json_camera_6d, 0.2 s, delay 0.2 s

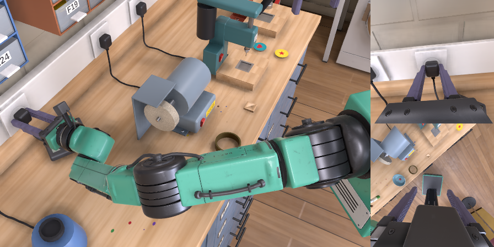R 275 -251 832, 0 67 75, 96 -22 20, 80. L -400 -14 974, -88 -28 39, 47 -65 59, 33. Camera 866, 0 -67 -75
{"right": {"position": [0.275, -0.251, 0.832], "rotation": [-0.291, -0.714, 0.636, 0.957, -0.216, 0.196], "gripper": 0.080}, "left": {"position": [-0.400, -0.014, 0.974], "rotation": [-0.090, -0.704, -0.705, 0.470, -0.654, 0.593], "gripper": 0.033}}

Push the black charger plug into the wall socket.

{"right": {"position": [0.271, -0.252, 0.834], "rotation": [-0.291, -0.712, 0.638, 0.957, -0.218, 0.194], "gripper": 0.080}, "left": {"position": [-0.413, -0.019, 0.977], "rotation": [-0.088, -0.697, -0.712, 0.466, -0.660, 0.589], "gripper": 0.023}}
